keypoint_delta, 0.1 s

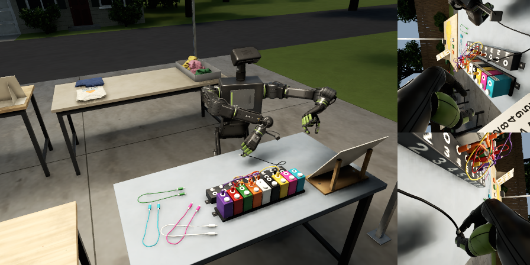R 230 870 1285, -51 83 20, -37 0 -93, 1, tips 15 37 124, 16 60 125, 7 45 64, -10 42 58, -22 41 52. L 549 675 1182, 0 70 -71, 100 1 1, 13, tips 15 -27 124, 15 -67 125, 6 -44 74, -10 -40 66, -22 -39 60. Base. Camera 935, -2 49 87, 100 4 0

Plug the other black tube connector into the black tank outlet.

R488476487528519484532519493t501506498i501493498m500500500r500500500l500500500 L492487476486499499495499502t500500500i500500500m500500500r500500500l500500499 B500500500
